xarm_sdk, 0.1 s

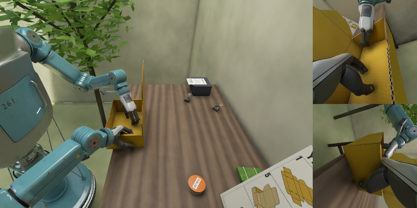R 559 -45 30, 64 4 -77, -5 100 1, 6, tips 17 38 123, 21 58 125, 4 60 124. L 528 118 17, 1 0 -100, -65 76 -1, 43, tips 14 -18 124, 21 -75 125, 4 -77 125. Base. Camera 662 -465 562, 0 80 -60, 100 1 1
right.set_servo_cartesian([559.1, -44.6, 30.0, 179.5, 39.8, -177.5])
right.set_gripper_position(51)
right.move_thumb(16.9, 38.4, 122.9)
right.move_index(20.5, 58.4, 124.8)
right.move_middle(4.3, 59.9, 123.8)
left.set_servo_cartesian([528.3, 117.9, 17.0, -179.5, 0.2, -139.6])
left.set_gripper_position(378)
left.move_thumb(14.1, -18.0, 123.6)
left.move_index(20.6, -74.7, 125.1)
left.move_middle(4.0, -76.8, 124.8)
base.move(0.0, 0.0, 0.0)

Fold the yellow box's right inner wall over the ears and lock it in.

right.set_servo_cartesian([560.2, -45.0, 21.0, 180.0, 41.0, -177.0])
right.set_gripper_position(0)
right.move_thumb(16.2, 47.9, 119.2)
right.move_index(20.4, 53.5, 123.1)
right.move_middle(4.4, 59.6, 123.6)
left.set_servo_cartesian([526.5, 119.1, 6.3, -180.2, 0.0, -139.7])
left.set_gripper_position(394)
left.move_thumb(15.4, -17.2, 124.7)
left.move_index(21.3, -75.9, 125.0)
left.move_middle(4.0, -76.8, 125.0)
base.move(-0.2, 0.0, 0.0)
